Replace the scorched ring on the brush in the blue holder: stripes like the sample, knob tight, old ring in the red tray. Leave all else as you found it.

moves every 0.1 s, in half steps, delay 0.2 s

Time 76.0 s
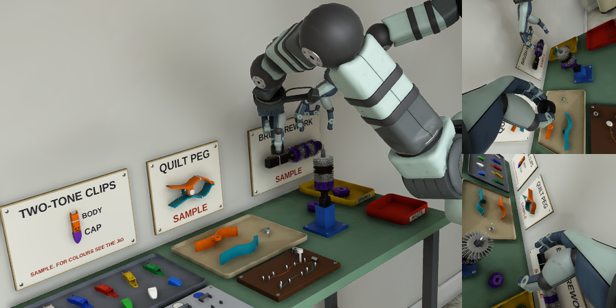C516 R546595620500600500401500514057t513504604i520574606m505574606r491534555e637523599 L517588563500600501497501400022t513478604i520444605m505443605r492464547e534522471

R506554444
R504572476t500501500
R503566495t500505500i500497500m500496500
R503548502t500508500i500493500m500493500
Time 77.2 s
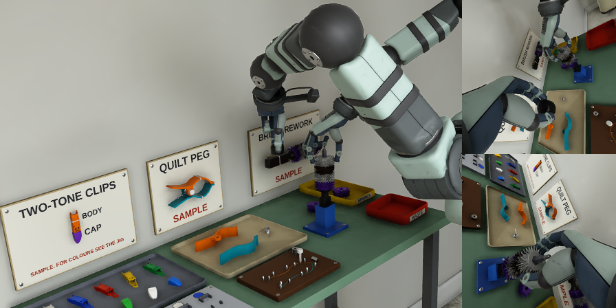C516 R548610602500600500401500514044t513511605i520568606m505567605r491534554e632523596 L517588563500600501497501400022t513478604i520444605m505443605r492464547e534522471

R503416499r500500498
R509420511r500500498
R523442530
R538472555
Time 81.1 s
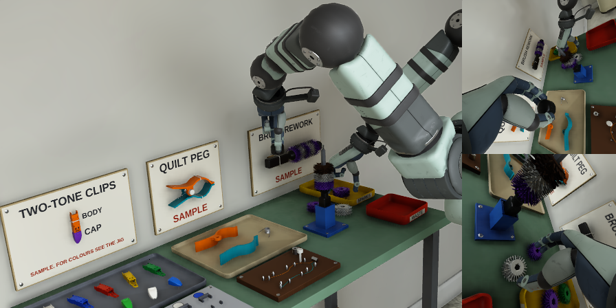C516 R561636624500600500401500514057t512504605i520575606m505574605r492533556e637538614 L517588563500600501497501400022t513478604i520444605m505443605r492464547e534522471

R499388494e535456466
R497388491
R488394478
R475406459
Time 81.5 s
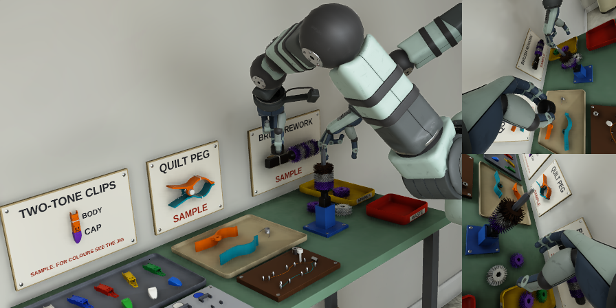C516 R561613622500600500401500514057t512504605i520575606m505574605r492533556e644527606 L517588563500600501497501400022t513478604i520444605m505443605r492464547e534522471

R460440434
R449476418
R453512423
R464536439
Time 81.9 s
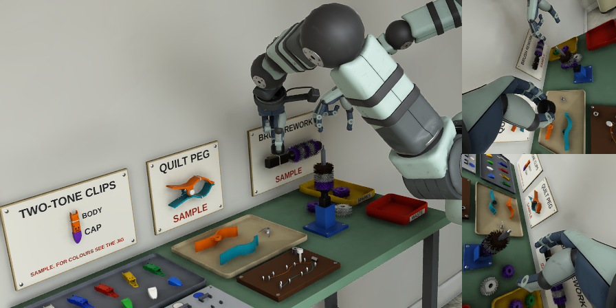C516 R556594615500600500401500514057t512504605i520575606m505574605r492533556e645519597 L517588563500600501497501400022t513478604i520444605m505443605r492464547e534522471

R481558468
R496568488
R504568501
R504558501m500498500
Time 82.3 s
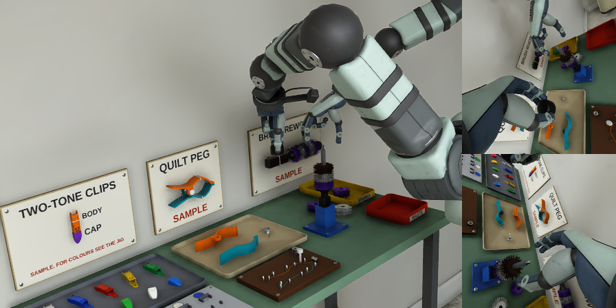C516 R547601602500600501401500514057t512504605i520575606m505574605r492533556e636520593 L517588563500600501497501400022t513478604i520444605m505443605r492464547e534522471

R503546499t500504500i500497500m500495500
R503532499t500507500i500493500m500491500
R503516499t500510500i500490500m500495500
Rt500509500i500491500m500495500
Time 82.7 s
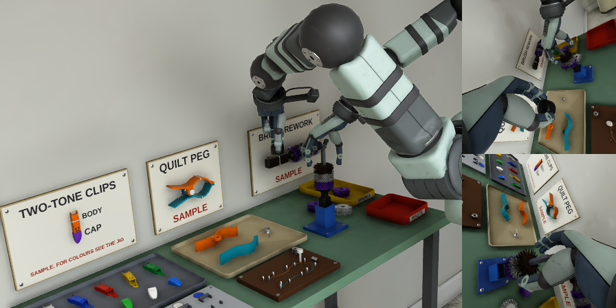C516 R548613602500600500401500514056t512505605i520574606m505572605r492533556e631524597 L517588563500600501497501400022t513478604i520444605m505443605r492464547e534522471

Rt500497500i500497500m499500500
Rt500501500m500498500
Rt501505499i499498499m500497499r500500498
R503494499t501507499
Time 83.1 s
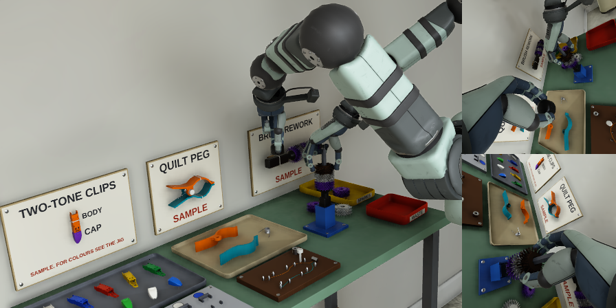C516 R548616602500600500401500514045t512510605i520567606m505568605r492533556e630525597 L517588563500600501497501400022t513478604i520444605m505443605r492464547e534522471

R503480499r500500497
R503460499i500497500m500497500 Lt500490497i500504499m500504499
R503438499i500496500r500500498
R503424499r500500498
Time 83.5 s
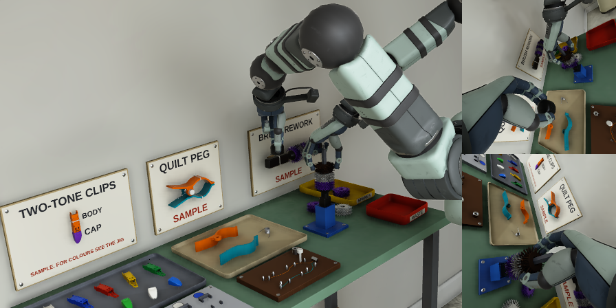C516 R548614602500600500401500514044t513510604i520567605m505567605r492533554e630524597 L517588563500600501497501400022t513478604i520444605m505443605r492464547e534522471

R503418499
R511424502e531482490
R532442510t500506500r500501499
R558464517500502500500
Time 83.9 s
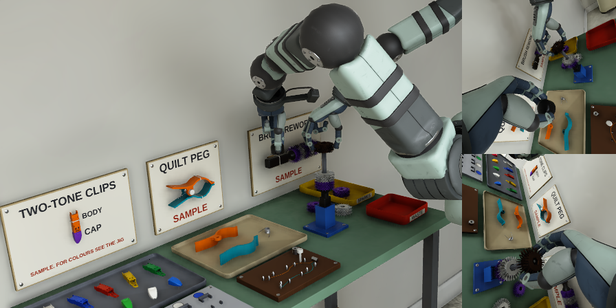C516 R548600602500600500401500514044t513510604i520566605m505567605r492533551e636519593 L517588563500600501497501400022t513478604i520444605m505443605r492464547e534522471

R587486525
R604508529500502500500
R604532529
R593554527498502499500
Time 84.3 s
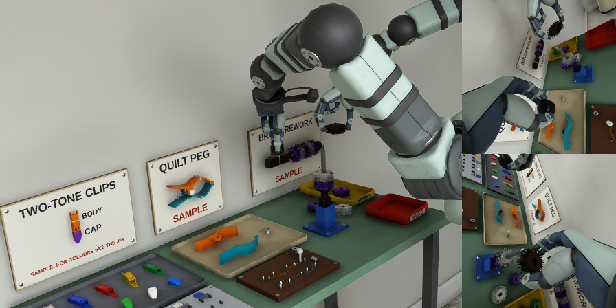C516 R558592605500600501401500515044t513510605i520566605m505566605r492534550e649516593 L517588563500600501497501400022t513478604i520444605m505443605r492464547e534522471

R574578523
R560592519500502500500
R555600515501502498500
R552600513501504498500
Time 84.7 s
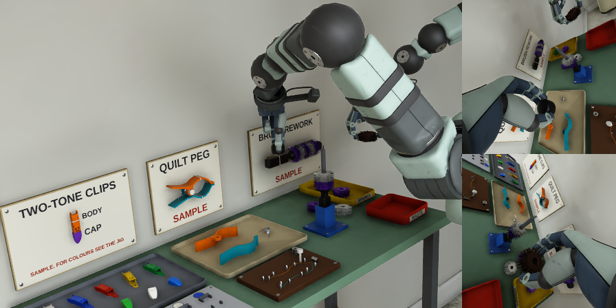C516 R577602611500600500401500516044t513510605i520566605m505566605r492534550e663519599 L518588563500600501497501400022t513478604i520444605m505443605r492464547e534522471

R552600513
R552600513e513562559
R550602515500502500500
R545600511
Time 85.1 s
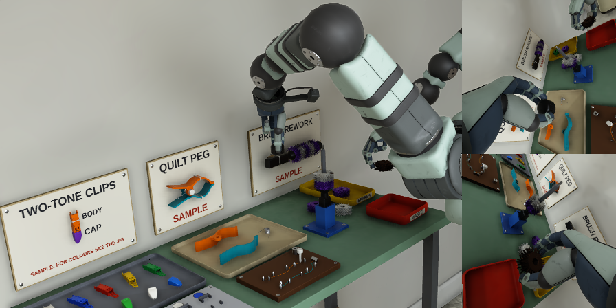C516 R588623614500600500402500518044t513510605i520566605m505566605r492534550e665527608 L517588563500600501497501400022t513478604i520444605m505443605r492464547e534522471

R532594507
R515580503t500504500i500498500m500498500
R504554501t500501500i500499500m500499500
R501528498t500499500i500501500m500501500
